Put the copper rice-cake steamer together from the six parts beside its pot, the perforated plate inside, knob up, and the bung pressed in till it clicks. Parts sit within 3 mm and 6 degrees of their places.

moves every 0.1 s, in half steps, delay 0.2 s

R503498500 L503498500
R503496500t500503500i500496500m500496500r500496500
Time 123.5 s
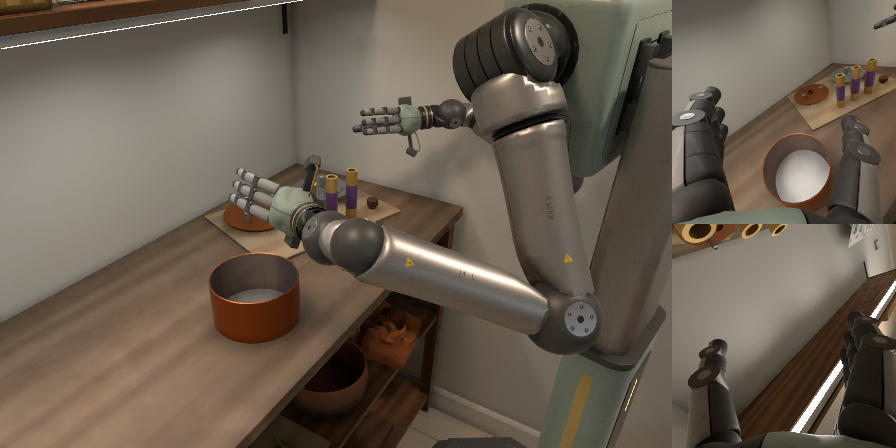C529 R517609575402508483512458410126t500425645i523574647m500574647r477574647e631625532 L475604463459515590586539532126t500576645i523426647m500426647r477426647e575611388

R503492500t500507500i500493500m500493500r500493500
R501492499t500510500i500490500m500490500r500490500
Rt500511500i500490500m500490500r500490500
Rt500509499i500489499m500489499r500489499
R503498500t500507500i500489500m500489500r500489500
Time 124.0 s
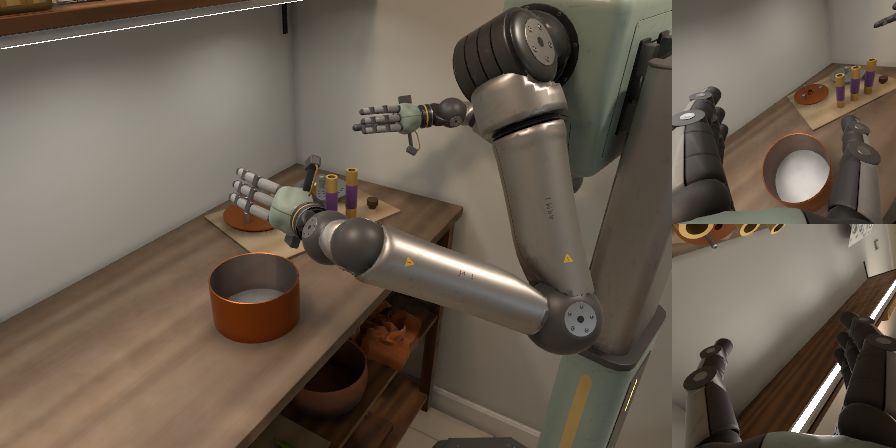C529 R517608575402508483512458410115t500432646i523565647m500565647r477565647e631625532 L475604463459515590586539532126t500576645i523426647m500426647r477426647e575611388

Rt500506500i500489500m500489500r500489500
Rt500506500i500489500m500489500r500489500
R504498499t500507500i500489500m500489500r500489500
R506496500t500508500i500489500m500489500r500489500
Rt500509499i500489500m500489500r500489500
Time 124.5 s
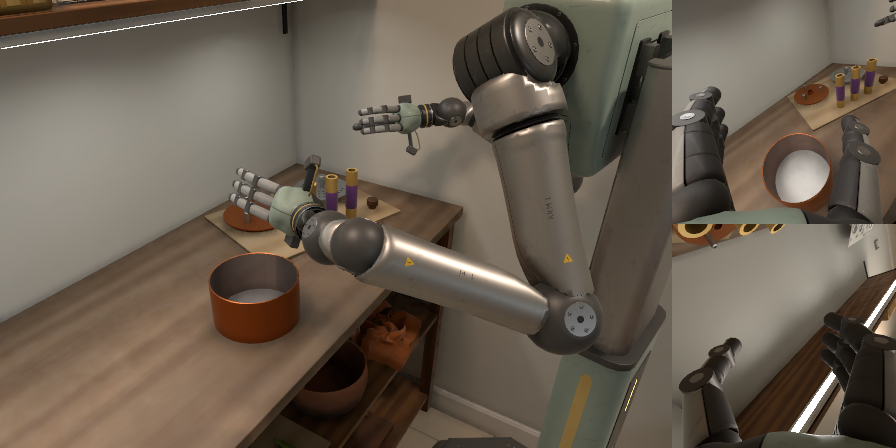C529 R517608575402508483512458410089t500442646i523549647m500549647r477549647e631625532 L475604463459515590586539532126t500576645i523426647m500426647r477426647e575611388

Rt500510499i500488500m500488500r500488500
Rt500510500i500488500m500488500r500488500
Rt500510500i500489500m500489500r500489500
Rt500510500i500495500m500495500r500495500
Rt500510500i500496500m500496500r500496500 B498506507
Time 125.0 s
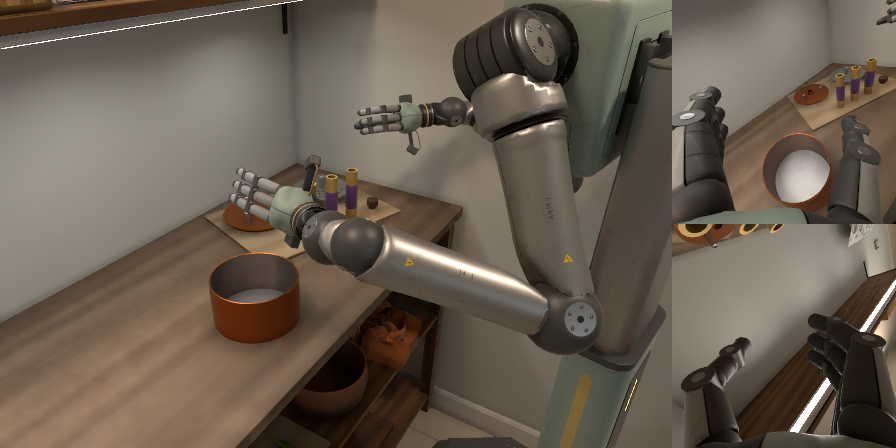C529 R517607575402508483512458410061t500454645i523533647m500533647r477533647e631625532 L475604463459515590586539532126t500576645i523426647m500426647r477426647e575611388

Rt500511500 B495518520
Rt500504500i500499500m500499500r500499500 B490531535
Rt500507499i500495499m500495499r500495499 B486542548
R495496483t500501500i500499500m500499500r500499500 B482551558
Rt500504500 B480556565
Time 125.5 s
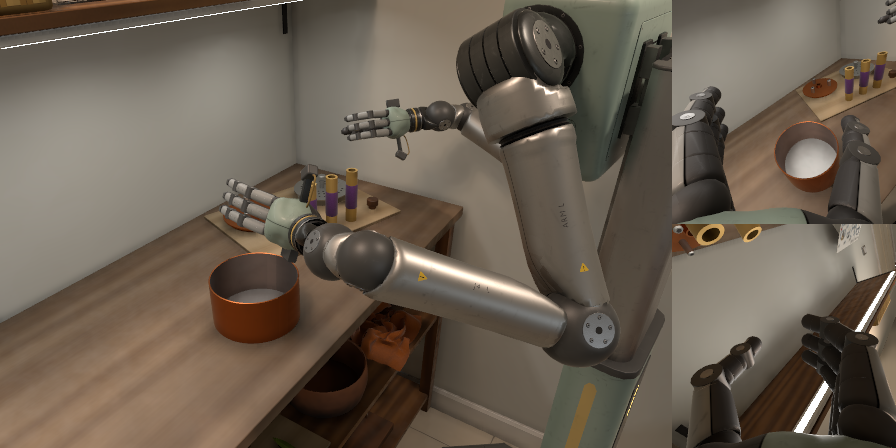C529 R506608561403508476519458411044t500466645i523528647m500528647r477528647e624625527 L472603446453516587583540538126t500576645i523426647m500426647r477426647e577611379

Rt500506499i500498500m500498500r500498500 B479557566
Rt500515496i500494498m500494498r500494498 B479557567
Rt500502500i500501500m500501500r500501500 B481552561
Rt500499501 B484544552
B489534539
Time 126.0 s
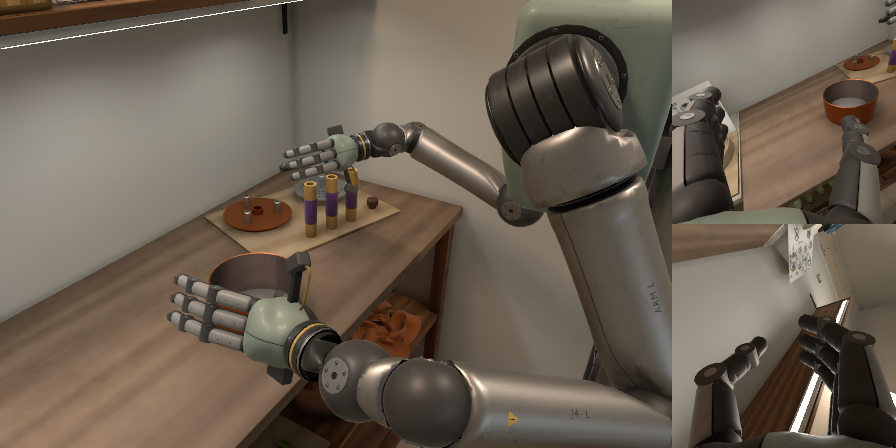C529 R475607500412508453540458418031t500475643i523523646m500523646r477523646e598625499 L469604381433515573572539558126t500576645i523426647m500426647r477426647e587611344

B493521525
Rt500499500 B497508511
hold
hold
hold
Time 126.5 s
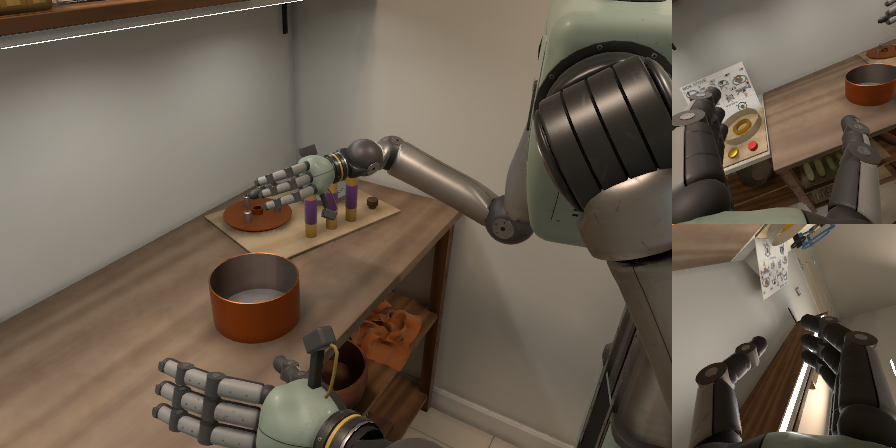C529 R466607473417508444548458423037t500472645i523527647m500527647r477527647e587625481 L474604353426515566565539565126t500576645i523426647m500426647r477426647e596611327

hold
hold
hold
hold
hold
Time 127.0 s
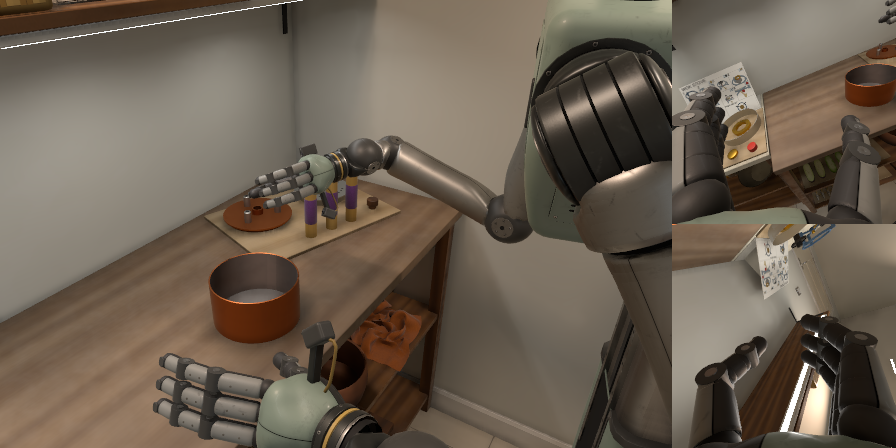C529 R466607474417508444548458423037t500472645i523527647m500527647r477527647e587625482 L473604354426515566565539565126t500576645i523426647m500426647r477426647e596611327

hold
R501496499501500501500
R497492491506496503500
R492488486511494506500
R486482483517490509500e482494528
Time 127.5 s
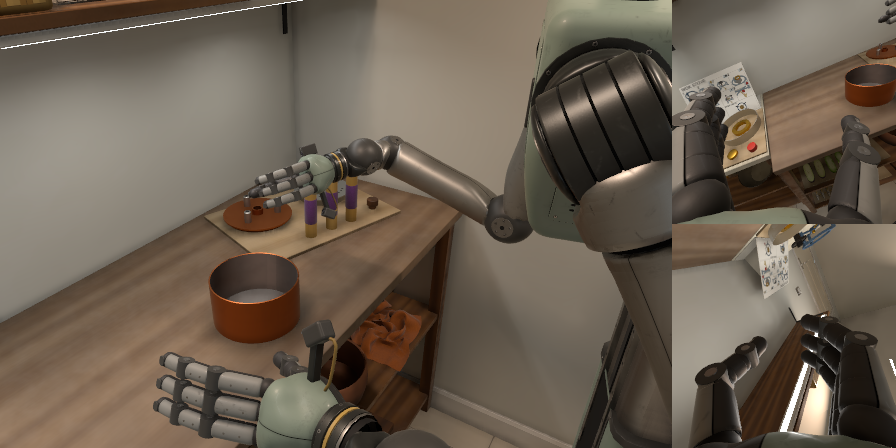C529 R466607474417508444548459423037t500472645i523527647m500527647r477527647e587625481 L473604354426515566565539565126t500576645i523426647m500426647r477426647e596611327

R482480476522488509500e476490539
R478476471528486512500e469486546
R478476466534482515500e465482550
R478478463539480518500e461476557
R478482463545478518500e458470563
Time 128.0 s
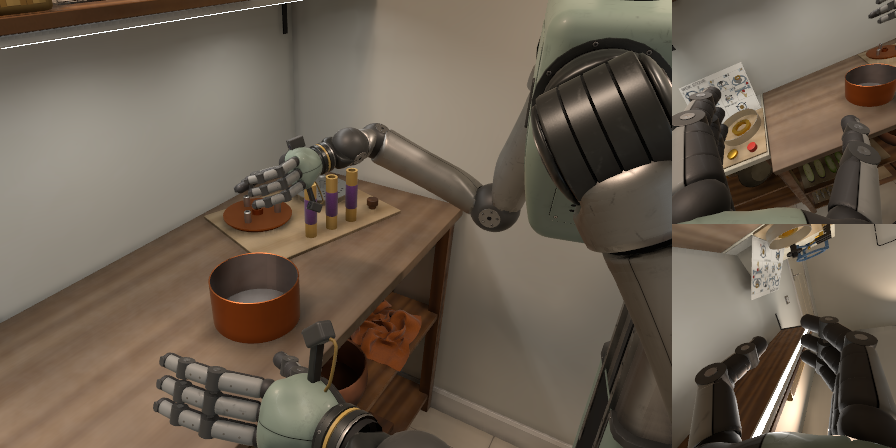C529 R461603467423513438560480422037t500472645i523527647m500527647r477527647e582623489 L473604354426515566565539565126t500576645i523426647m500426647r477426647e596611327

R480488467550476521500e456462570
R481496474555476522500e456454575
R482508484559476521500e456446578
R484518498562476518500e459438578
R487526515565476518500e461430581
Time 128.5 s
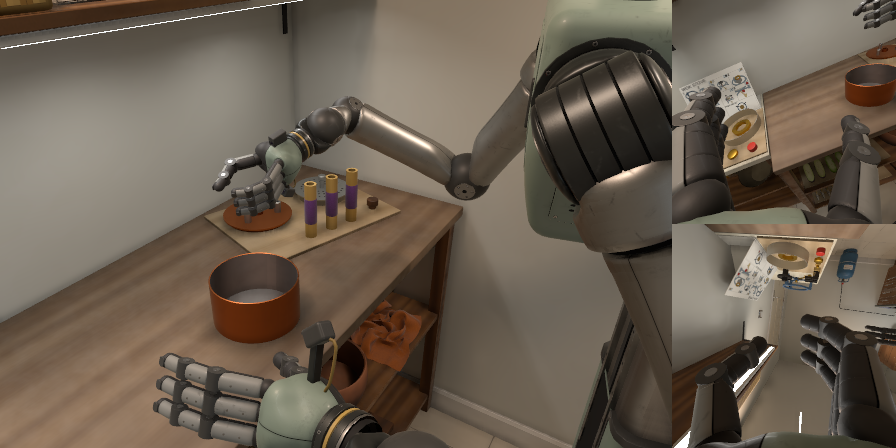C529 R455601458433530432574526438037t500472645i523527647m500527647r477527647e570614507 L473604354426515566565539565126t500576645i523426647m500426647r477426647e596611327

R488532537567476519500e468424580
R489540561570478516500e476416579
R491542586570480513500e486410575
R495542610569482511500e494408572
R500538636569484509500e503406569
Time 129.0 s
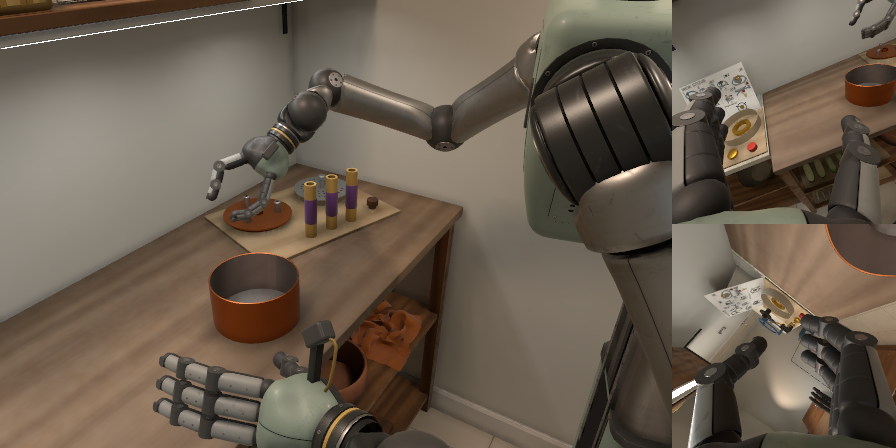C529 R451610468439559447575564485037t500472645i523527647m500527647r477527647e561594528 L473604354426515565565539565126t500576645i523426647m500426647r477426647e596611327

R506532657569486506500e511406564
R514522671566488500500e519410554
R526514683564492497500e530414549
R535506693560496496500e536418543
R547498693554498493500e542424538
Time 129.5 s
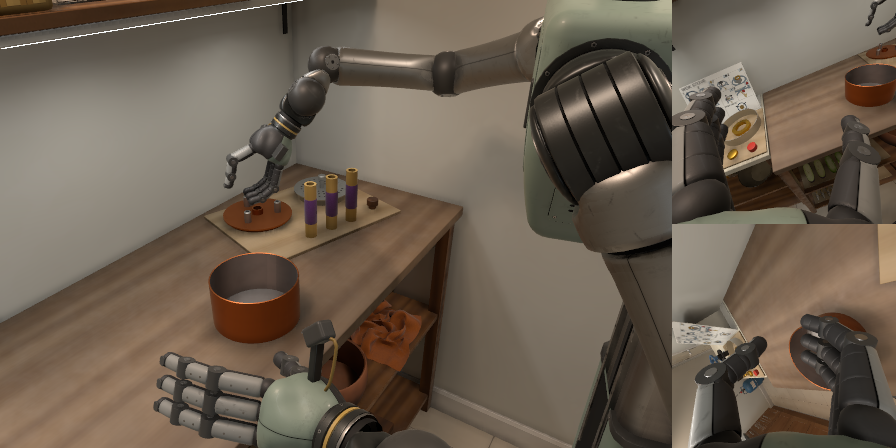C529 R451620510441579483570561537037t500472645i523527647m500527647r477527647e563570546 L473604354426515565565539565126t500576645i523426647m500426647r477426647e596611327

R558492688548500490500e547430532
R567486680546500490500e549442525
R574484670541502488500e549454520
R579484652534504487500e549460517
R582482638530504488500e546462511
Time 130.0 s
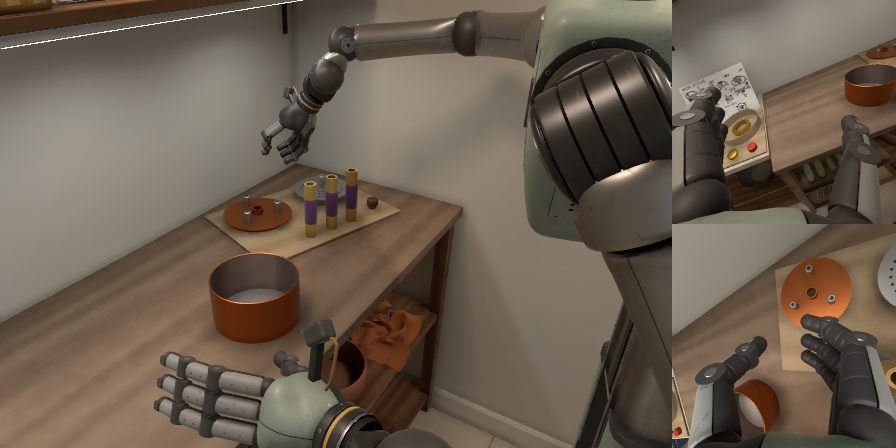C529 R466619562447582521573531561037t500472645i523527647m500527647r477527647e576550556 L473604355426515566565539565126t500576645i523426647m500426647r477426647e596611327

R579484618526504486500e542470509
R574488598521506488500e535480505
R565490579516504490500e532482505
R558494564513504493500e531488504
R546494548510504493500
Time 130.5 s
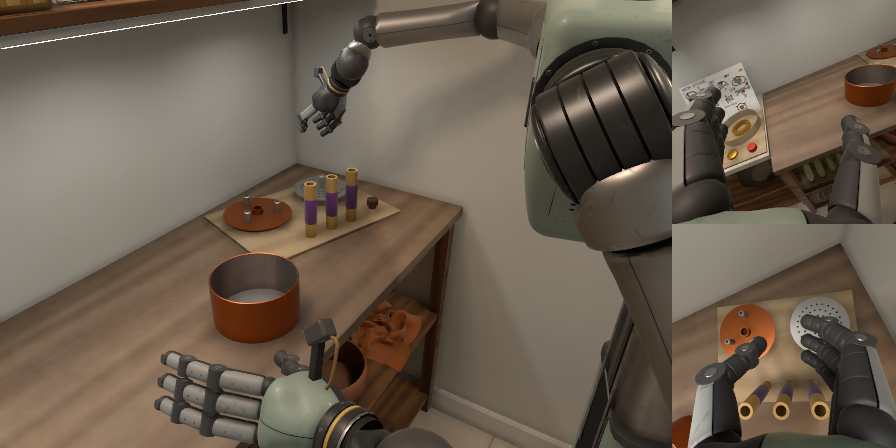C529 R487615596458580543577508563037t500472645i523527647m500527647r477527647e589541560 L473603355426515566565539565126t500576645i523426647m500426647r477426647e596611327

R532496530506502494500
R517496515503500497500
R508498503
hold
hold
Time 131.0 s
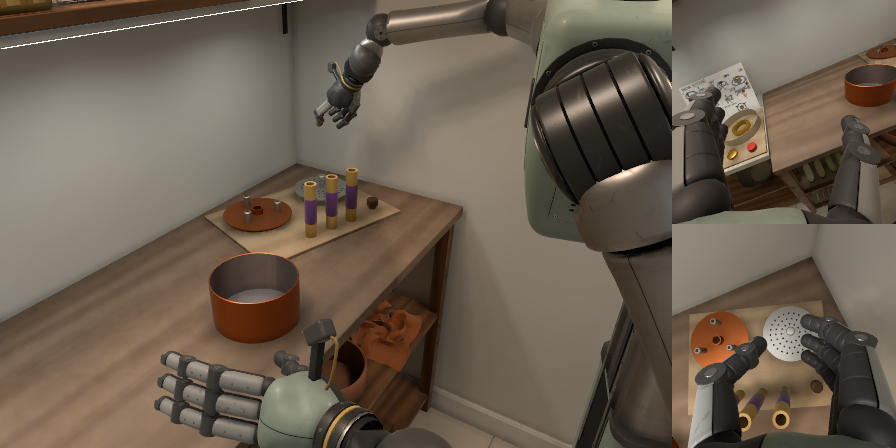C529 R496615607462579548579500562037t500472645i523527647m500527647r477527647e595539560 L473603355426515565565539565126t500576645i523426647m500426647r477426647e596611327

hold
hold
hold
R500496494
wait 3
R499522501501502499500
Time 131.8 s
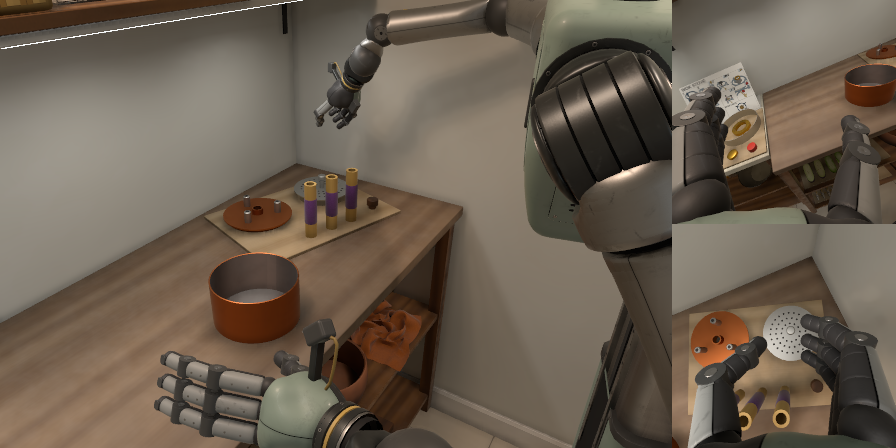C529 R495615606462579548579500562037t500472645i523527647m500527647r477527647e595539560 L473604355426515565565539565126t500576645i523426647m500426647r477426647e596611327

R493554507502502496500
R488584511500502494500
R486600514500502494500
R488606514500502494500
R490600512500502494500e434538483
R493582510
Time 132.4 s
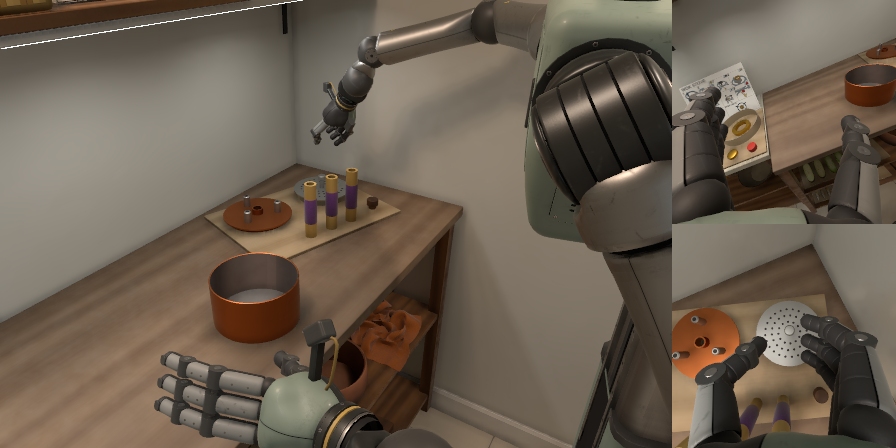C529 R493631609466580549580497560037t500472645i523527647m500527647r477527647e586544559 L473604355426515565565539565126t500576645i523426647m500426647r477426647e596611327

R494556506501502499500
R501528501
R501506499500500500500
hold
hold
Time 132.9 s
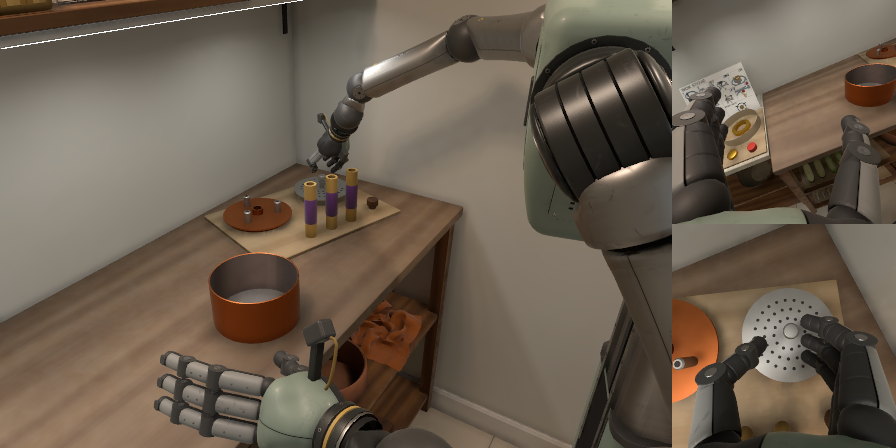C529 R491651612470581549580494559037t500472645i523527647m500527647r477527647e574553555 L473604355426515565565539565126t500576645i523426647m500426647r477426647e596611327

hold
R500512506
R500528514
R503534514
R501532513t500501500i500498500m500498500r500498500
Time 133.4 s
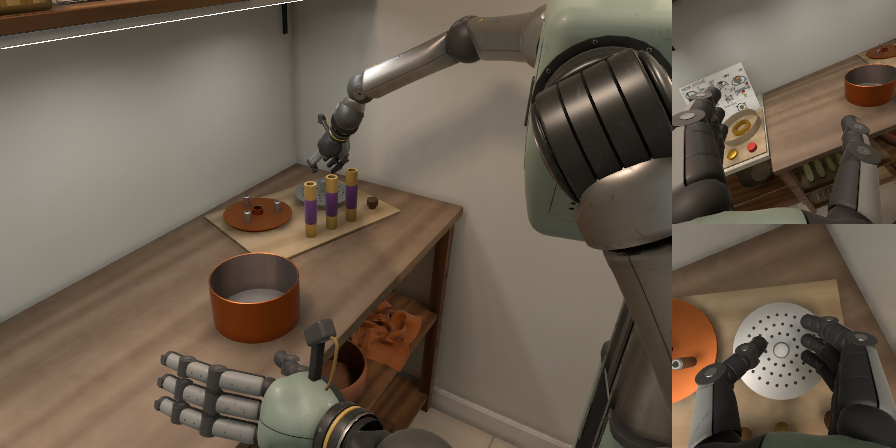C529 R491652612469582549580494559037t500472645i523527647m500527647r477527647e574553555 L473604355426515566565539565126t500576645i523426647m500426647r477426647e596611327

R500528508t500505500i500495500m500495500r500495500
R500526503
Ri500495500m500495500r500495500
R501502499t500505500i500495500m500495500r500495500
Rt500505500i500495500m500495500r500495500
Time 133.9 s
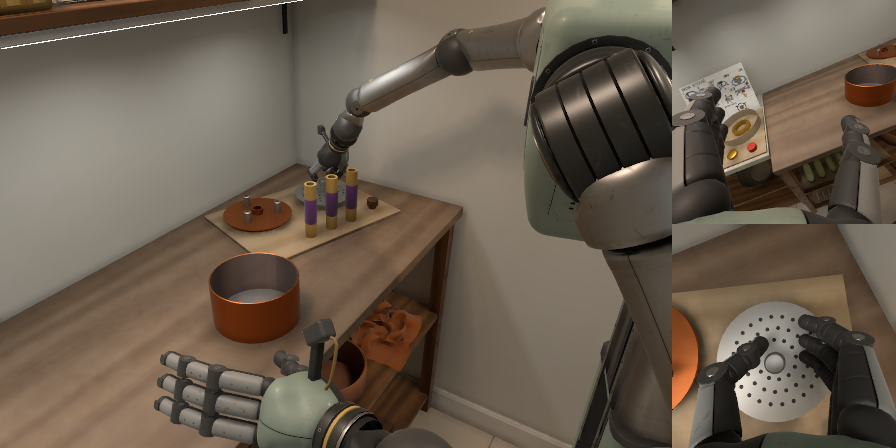C529 R490661616469582549580494559031t500474645i523523647m500523647r477523647e569559552 L473604355426515565565539565126t500576645i523426647m500426647r477426647e596611327

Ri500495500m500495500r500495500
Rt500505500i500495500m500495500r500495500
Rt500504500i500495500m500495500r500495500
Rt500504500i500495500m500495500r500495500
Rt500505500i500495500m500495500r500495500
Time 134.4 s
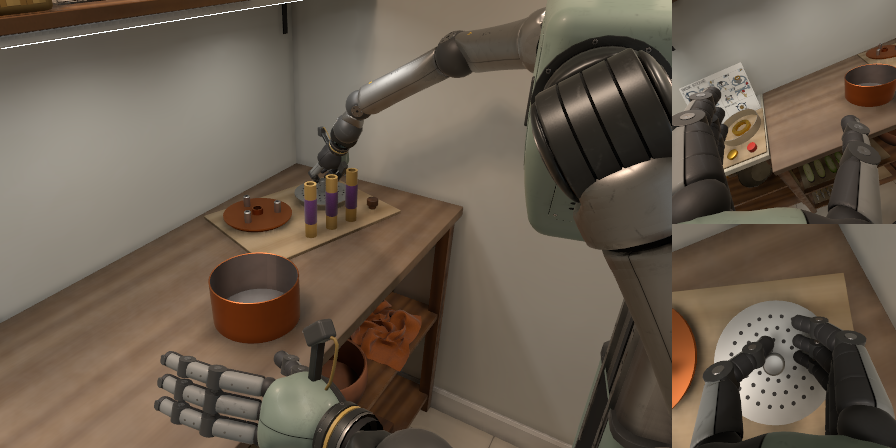C529 R490662616469582549580494559019t500480645i523517647m500517647r477517647e568560551 L473604355426515565565539565126t500576645i523426647m500426647r477426647e596611327

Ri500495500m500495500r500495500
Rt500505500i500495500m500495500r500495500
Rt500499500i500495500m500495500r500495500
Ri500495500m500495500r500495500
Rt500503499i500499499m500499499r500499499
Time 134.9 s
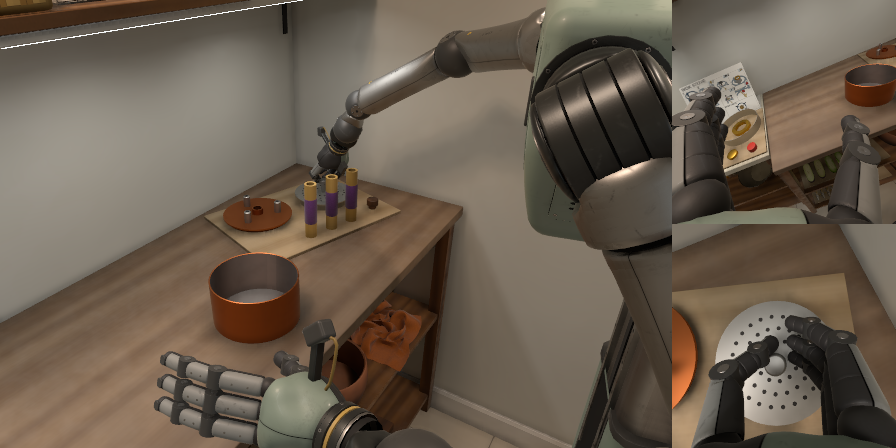C529 R490662616469582549580494559007t500485645i523510647m500510647r477510647e568560551 L473604355426515565565539565126t500576645i523426647m500426647r477426647e596611327

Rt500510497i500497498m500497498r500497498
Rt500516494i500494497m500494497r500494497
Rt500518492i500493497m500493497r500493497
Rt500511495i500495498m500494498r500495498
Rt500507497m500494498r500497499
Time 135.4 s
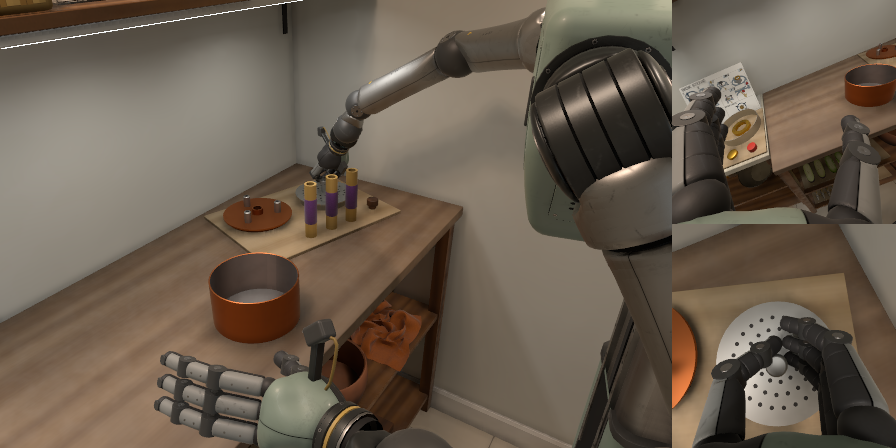C529 R490662616469582549580494559000t500491643i523505645m500505646r477505645e568560551 L473604355426515565565539565126t500576645i523426647m500426647r477426647e596611327

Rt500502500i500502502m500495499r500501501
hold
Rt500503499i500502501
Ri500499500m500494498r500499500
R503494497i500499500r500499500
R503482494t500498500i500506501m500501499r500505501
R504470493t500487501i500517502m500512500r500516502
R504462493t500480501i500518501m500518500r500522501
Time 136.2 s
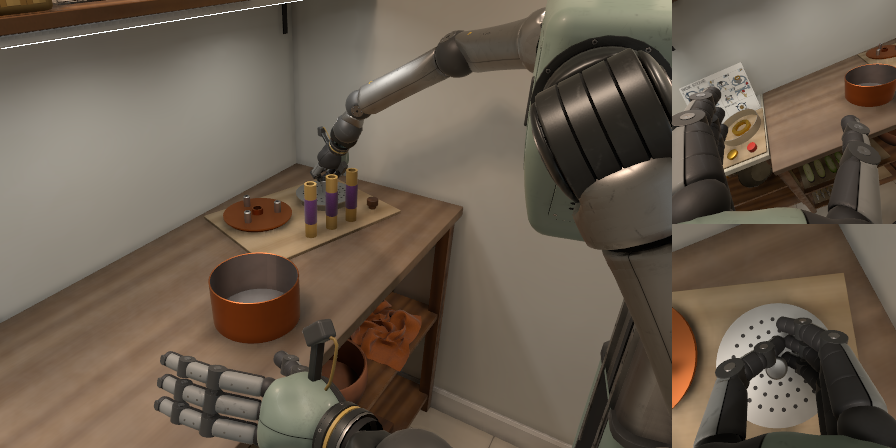C529 R490661616469582549580494559000t500493643i523501645m500507647r477502645e569560552 L473604355426515565565539565126t500576645i523426647m500426647r477426647e596611327

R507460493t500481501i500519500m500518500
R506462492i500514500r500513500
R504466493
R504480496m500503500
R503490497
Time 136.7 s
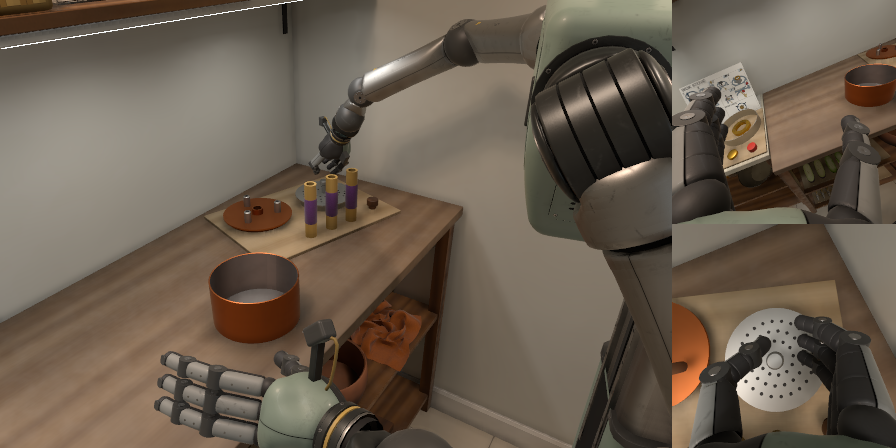C529 R491653614469581549580494559032t500475645i523522646m500524647r477523647e574554555 L473604355426515566565539565126t500576645i523426647m500426647r477426647e596611327

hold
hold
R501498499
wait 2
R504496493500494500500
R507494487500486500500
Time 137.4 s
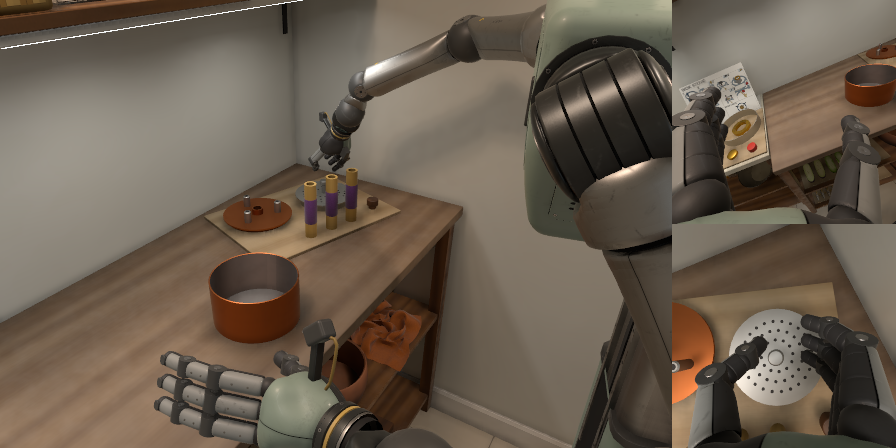C529 R492650614469582549580494559037t500472645i523527646m500527646r477527647e575553555 L473604355426515566565539565126t500576645i523426647m500426647r477426647e596611327

R510490482500476500500
R510488479499470501500
R510490479499470501500
R510492479500470500500
R506502483500476500500
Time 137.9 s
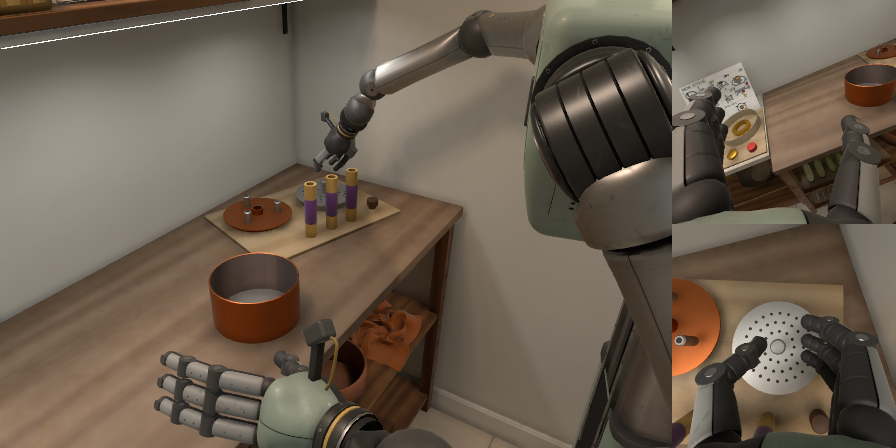C529 R493649610461582542568495573037t500472645i523527646m500527646r477527647e582550557 L473604355426515566565539565126t500576645i523426647m500426647r477426647e596611327

R502512490500484500500
R502510496
hold
R503498497
hold
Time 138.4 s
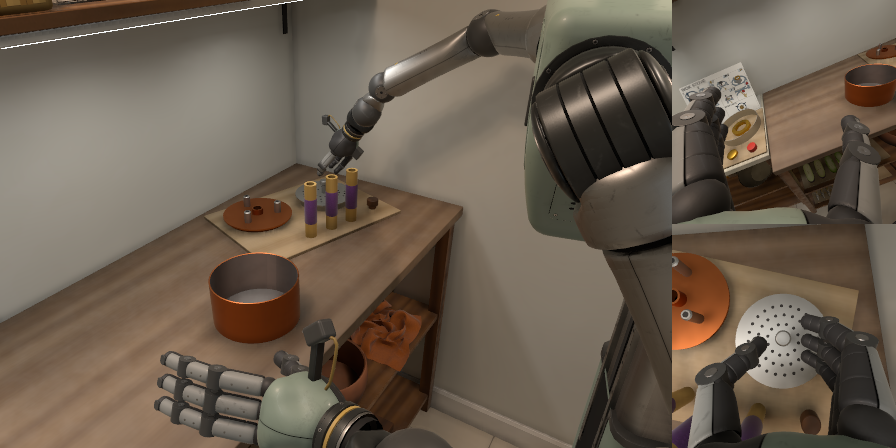C529 R494651607455582536556494583037t500472645i523527646m500527646r477527647e586550558 L473604355426515565565539565126t500576645i523426647m500426647r477426647e596611327

hold
hold
R500514500
R496530501499498501500
R496538501
R496534501t500501500i500499500m500498500r500498500
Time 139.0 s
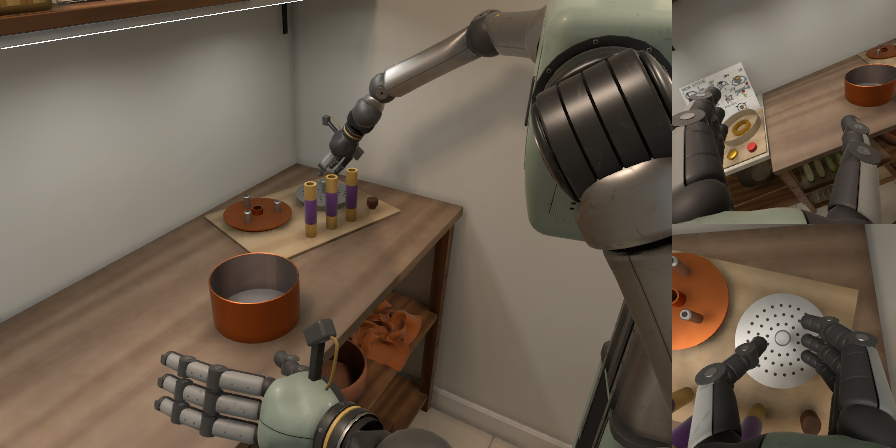C529 R494652607455582536556495583037t500472645i523527646m500527646r477527647e586551558 L473604355426515566565539565126t500576645i523426647m500426647r477426647e596611327

R499530501t500504500i500496500m500495500r500495500
R497524500
R499512499t500504500i500496500m500495500r500495500
R500502497t500504500i500496500m500495500r500495500
Rt500504500i500496500m500495500r500495500
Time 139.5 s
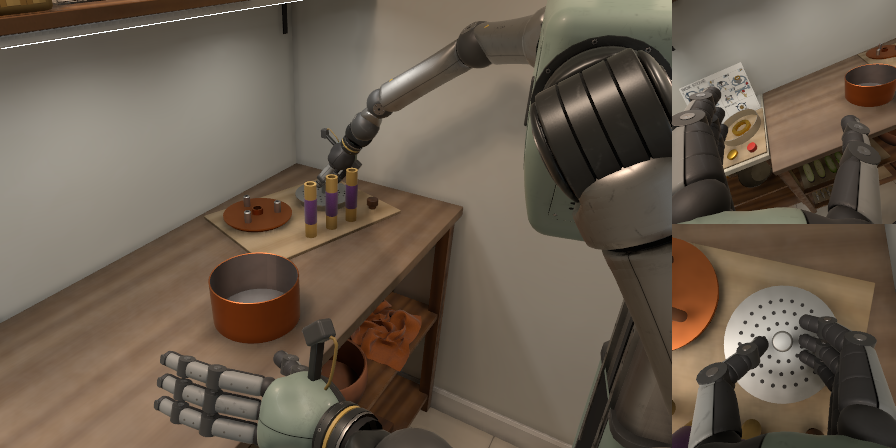C529 R493661608454582535555495583032t500474645i523524646m500523646r477523647e580556556 L473604355426515565565539565126t500576645i523426647m500426647r477426647e596611327

Rt500504500i500496500m500495500r500495500
Rt500504500i500496500m500495500r500495500
Rt500504500i500496500m500499500r500495500
Rt500499500i500496500r500495500
Ri500496500m500501500r500495500
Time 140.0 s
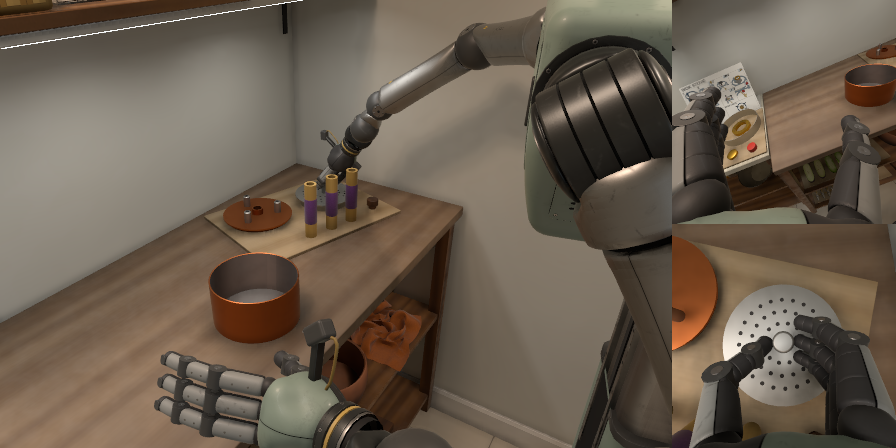C529 R493662608454582535555495583021t500479645i523519646m500518647r477517647e580557556 L473604355426515565565539565126t500576645i523426647m500426647r477426647e596611327

Ri500496500r500495500
Ri500496500r500495500
Ri500496500r500495500
Ri500496500r500494500
Ri500496500
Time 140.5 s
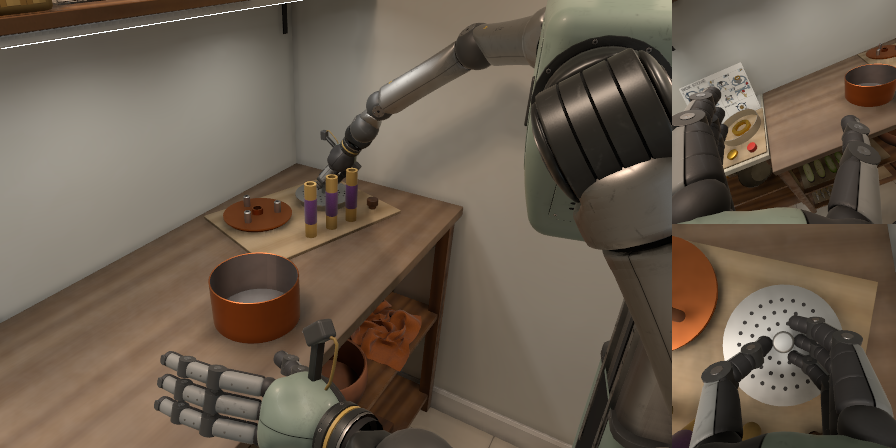C529 R492662608454582535555495583023t500478645i523513646m500519647r477510647e580557556 L473604355426515565565539565126t500576645i523426647m500426647r477426647e596611327

Ri500496500
Ri500495500
Ri500495500
Rt500503499i500499499m500497499r500498499
Rt500510497i500497498m500493498r500495498
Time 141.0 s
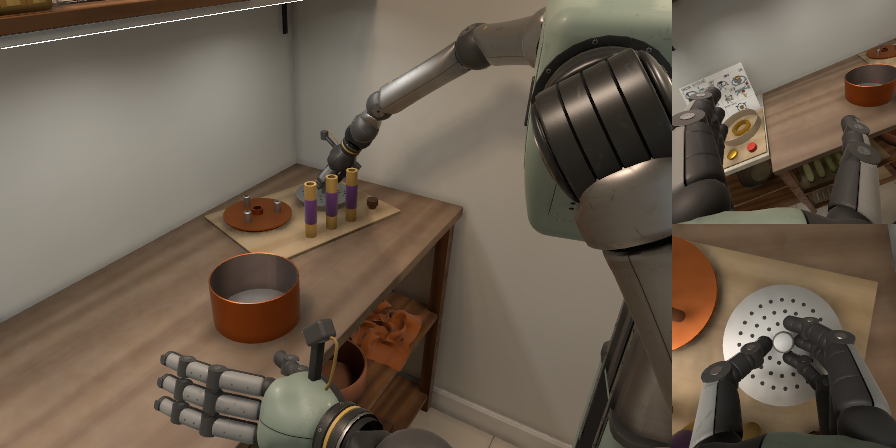C529 R492662608454582535555495583023t500478645i523508646m500519647r477504647e580557556 L473604355426515565565539565126t500576645i523426647m500426647r477426647e596611327

Rt500516494i500495497m500490497r500492496
Rt500517494i500494497m500489497r500491496
Ri500495498m500488496
Ri500496499m500486496
Rm500484495r500497500
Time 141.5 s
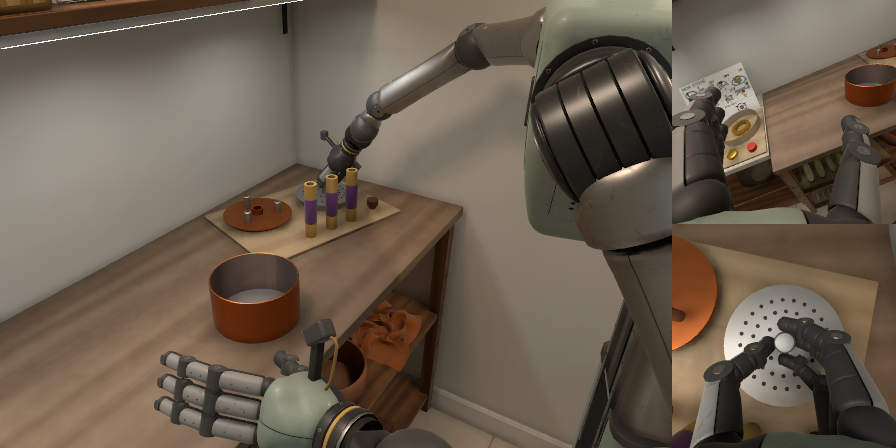C529 R492662608454582535555495583018t500483643i523502644m500519647r477497644e580557556 L473604355426515565565539565126t500576645i523426647m500426647r477426647e596611327

Rr500498500
Rm500483494
R503496500
hold
hold
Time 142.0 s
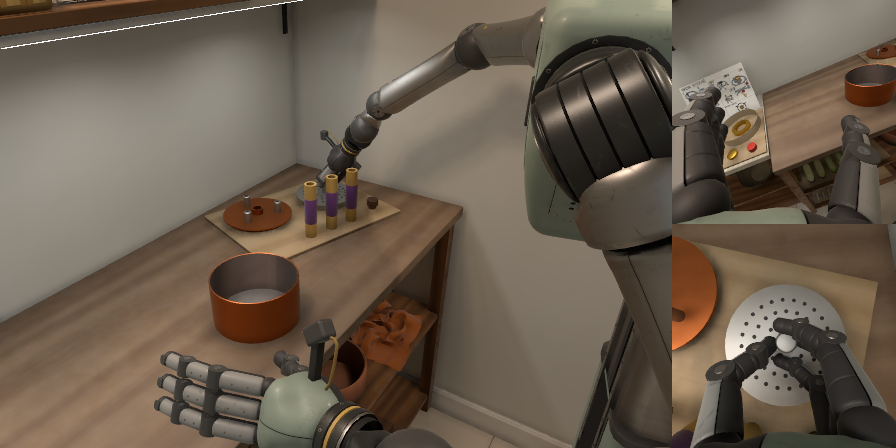C529 R492662608454582535555495583018t500484643i523498643m500520647r477493643e580557556 L473604355426515565565539565126t500576645i523426647m500426647r477426647e596611327

hold
R497472494
R489448488500498500500
R465438472500496500500
R443442452500492500500
R428448439500490500500
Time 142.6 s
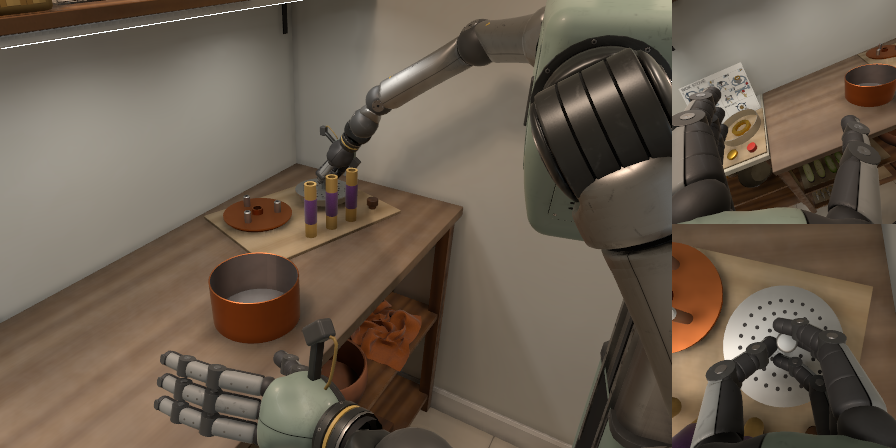C529 R492657608454582535555495584018t500485643i523498643m500520648r477493643e582554557 L473604355426515566565539565126t500576645i523426647m500426647r477426647e596611327

R425452436500490500500t500512496i500499500m500482494r500499500
R425456433500490500500
R425458430500490500500
R431462428500490500500i500499500m500480493e448480483
R438464424500488500500e455484485
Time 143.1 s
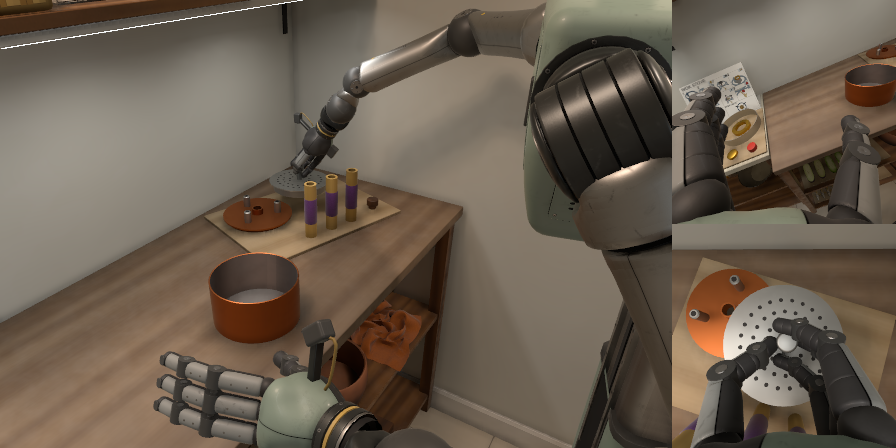C529 R473644593451582530547495588018t500485644i523498643m500520648r477492643e574549556 L473604355426515565565539565126t500576645i523426647m500426647r477426647e596611327

R444468415500486500500e461488485
R451474408500486500500
R458478404501488501500
R470488399500486500500
R478492396500486500500
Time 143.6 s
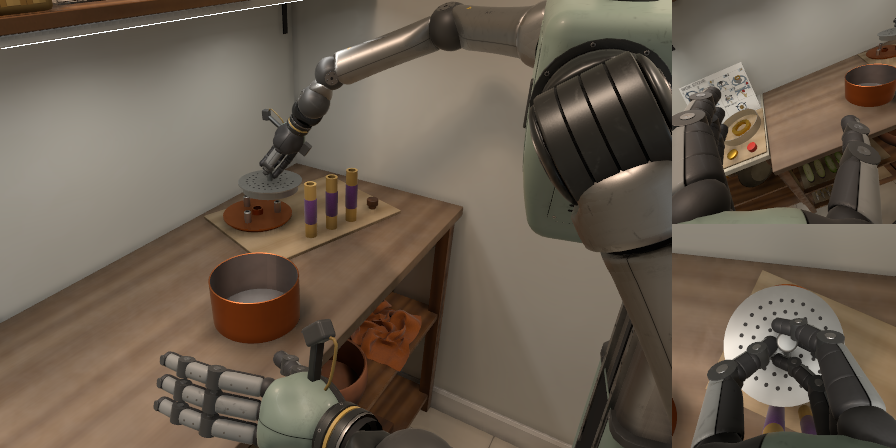C529 R456636571448582525537495593018t500485644i523497643m500520648r477492643e562545552 L473603355426515565565539565126t500576645i523426647m500426647r477426647e596611327

R485494392500486500500
R497496395500486500500
R505496393499484501500
R518496397499486501500
R528496396500486500500
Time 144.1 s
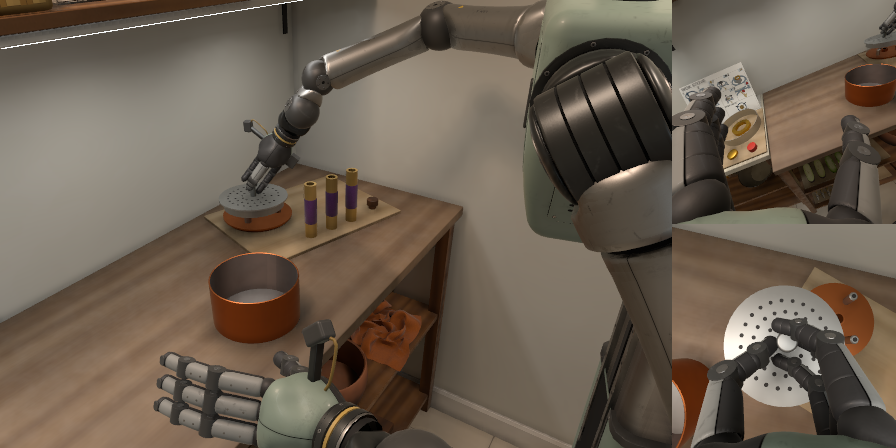C529 R450634543446582518525495597018t500485644i523497643m500520648r477492643e556545548 L473604355426515565565539565126t500576645i523426647m500426647r477426647e596611327

R535496400500488500500
R542496399500488500500
R549498404500488500500i500499499m500479492
R553498408500488500500e492498494
R557498409499488499500e490498496
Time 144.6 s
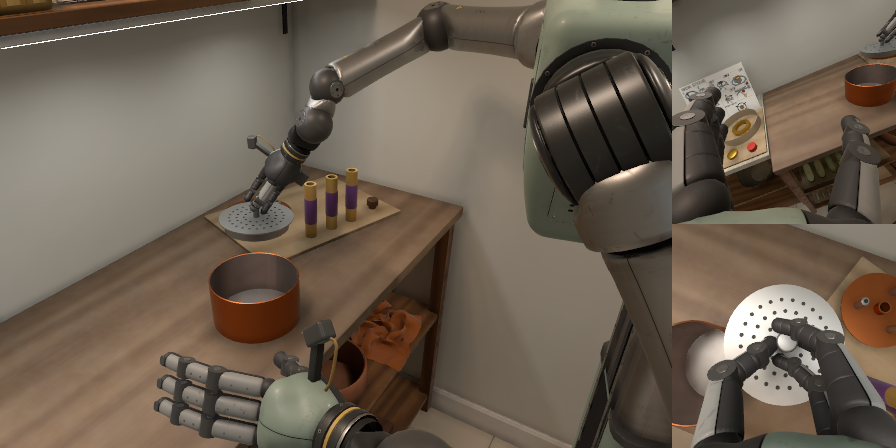C529 R457634515443582511512495599018t500485644i523497643m500520648r477492643e555545548 L473604355426515566565539565126t500576645i523426647m500426647r477426647e596611327

R557498415499490499500e487502493
R545498435499492501500e490502493
R534498451500494500500e487502493
R518496475
hold
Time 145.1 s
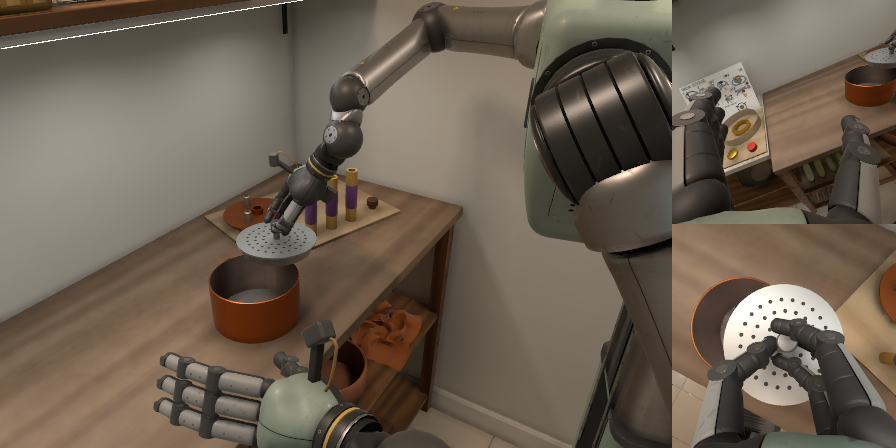C529 R471634493442582506503495600018t500485644i523496642m500520648r477492643e553545546 L473604354426515566565539565126t500576645i523426647m500426647r477426647e596611327

R503498500
hold
hold
hold
R503498500
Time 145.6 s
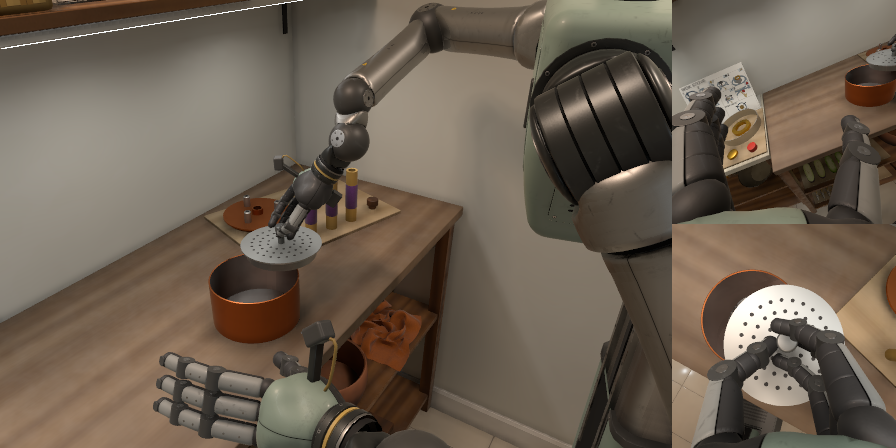C529 R473634489443582505502495600018t500485644i523496642m500520648r477492643e552546545 L473604355426515566565539565126t500576645i523426647m500426647r477426647e596611327

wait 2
R486498483
R468498461503500500500
R455498444
R450502439504500502500
R460514450504500502500
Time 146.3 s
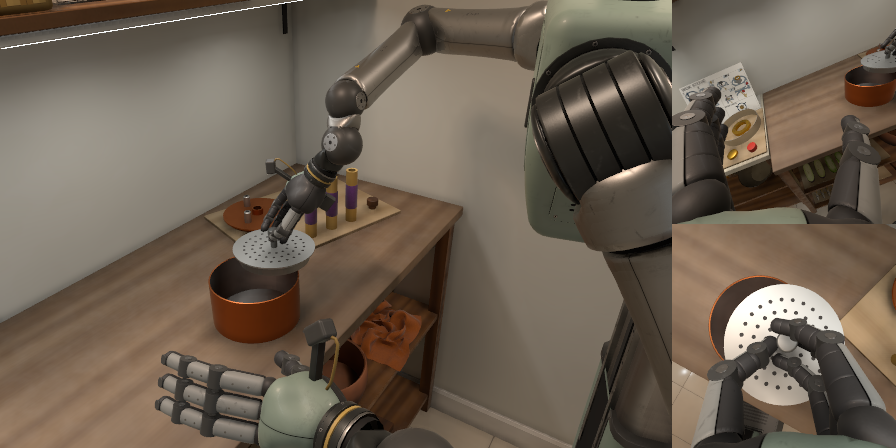C529 R468634484443582506501494600018t500485644i523496642m500520648r477492643e547546542 L473604355426515565565539565126t500576645i523426647m500426647r477426647e596611327

R474526464
R490538484
R500542497
R504540504
R504540502t500511496m500478491
